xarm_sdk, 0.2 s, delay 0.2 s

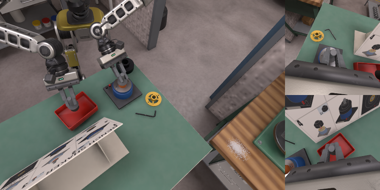R 602 -71 124, 57 5 -82, 9 -100 0, 17. L 536 148 130, 64 32 -70, 44 -90 0, 17. Camera 947 69 741, -45 20 -87, 26 96 9
right.set_servo_cartesian([601.8, -71.4, 124.0, -179.9, -34.9, 5.2])
right.set_gripper_position(130)
left.set_servo_cartesian([536.2, 148.4, 130.4, -179.9, -45.8, 26.0])
left.set_gripper_position(131)

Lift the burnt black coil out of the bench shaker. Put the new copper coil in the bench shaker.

right.set_servo_cartesian([601.7, -71.5, 124.3, -179.9, -34.9, 5.2])
right.set_gripper_position(0)
left.set_servo_cartesian([536.0, 148.4, 119.4, -180.0, -45.9, 26.1])
left.set_gripper_position(3)
